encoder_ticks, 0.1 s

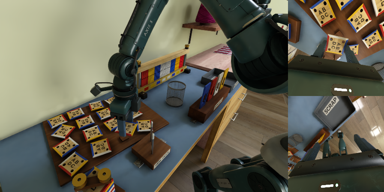R joints 113 35 -86 104 -67 102 -108, 400 -116 302, 0 0 -100, 0 -100 0, 110. L joints 139 25 114 119 -125 -34 -58, 173 550 87, 0 1 -100, 84 -54 0, 58. Torso joints 409. Base. Camera -196 607 439, 81 -25 -53, -29 -96 2
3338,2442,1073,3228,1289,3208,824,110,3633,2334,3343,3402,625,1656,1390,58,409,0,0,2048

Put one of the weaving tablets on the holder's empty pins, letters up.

3338,2442,1072,3228,1289,3207,824,110,3633,2268,3245,3447,635,1566,1548,48,410,0,0,2048
